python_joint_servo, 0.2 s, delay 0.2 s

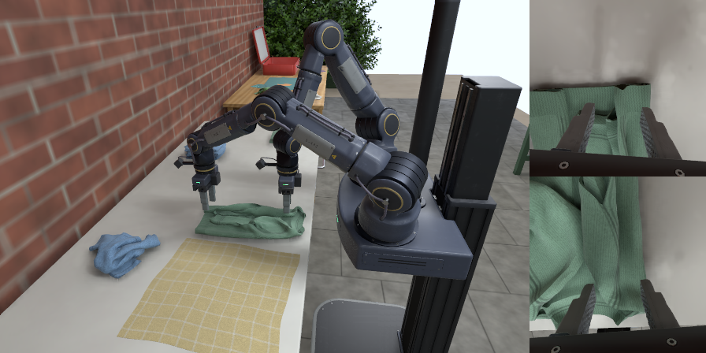R joints -40 46 -14 121 -18 25 44, 341 -39 848, 0 0 -100, 4 -100 0, 48. L joints -25 73 -12 52 -8 62 21, 605 -15 851, 0 -1 -100, -8 -100 1, 48. Torso joints 530. Base. Camera 225 930 1457, 17 -87 -46, -98 -18 -3
right.servo_j([-0.694, 0.806, -0.239, 2.105, -0.315, 0.438, 0.766])
right.gripper.move(0.048)
left.servo_j([-0.439, 1.281, -0.203, 0.907, -0.141, 1.089, 0.361])
left.gripper.move(0.048)
torso.move(0.530)
base.move(0.000, 0.000, 0.000)

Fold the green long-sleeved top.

right.servo_j([-0.649, 0.686, -0.196, 2.151, -0.412, 0.510, 0.570])
left.servo_j([-0.414, 1.097, -0.180, 1.152, -0.209, 1.006, 0.149])
